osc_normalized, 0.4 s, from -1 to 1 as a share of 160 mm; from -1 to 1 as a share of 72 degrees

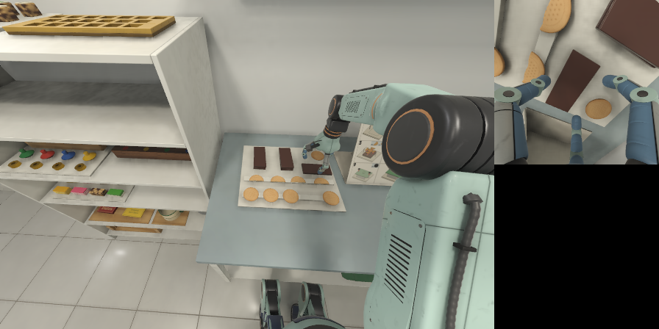R 544 -48 871, -1 1 -100, 100 1 -1, 89, tips 0 -53 147, 45 26 146, -45 26 146. Base. Camera 59 216 1400, 64 5 -76, 8 -100 0

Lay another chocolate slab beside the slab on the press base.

[-0.004, -0.021, -0.137, 0.000, 0.000, 0.000, -0.26, 0.000, 0.000, 0.000, 0.000, 0.000, 0.000, 0.000, 0.000, 0.000, 0.000, 0.000, 0.000]
